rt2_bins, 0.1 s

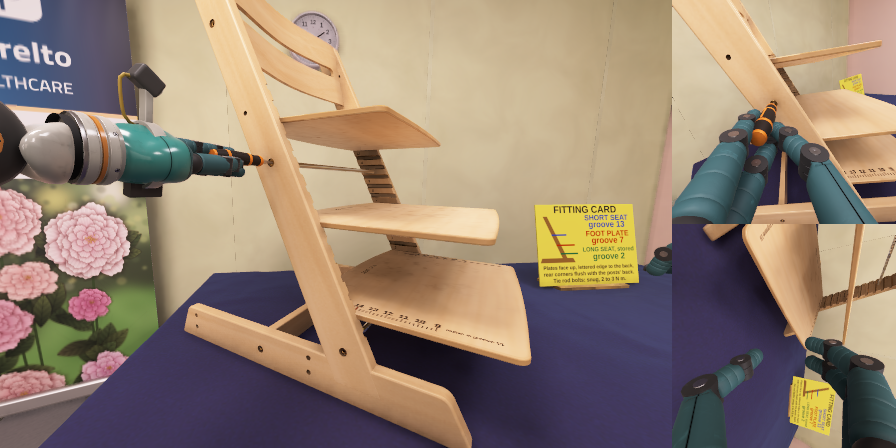R 491 -389 239, 83 25 -49, 47 15 87, 46, tips 0 -32 145, 12 31 147, -12 31 146. L 588 138 387, 88 -47 -2, -46 -86 -21, 0, tips 0 -8 148, 12 -35 158, -12 -10 156. Base. Head 0 9. Camera 199 1 362, 99 0 -15, 0 -100 0

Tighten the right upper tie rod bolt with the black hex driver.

0 128 128 128 128 128 128 162 128 128 128 128 128 128 128 128 128 128 127 127 132 126 130 255 128 126 126 128 128 128 128 128 128 128 128 128 128 128
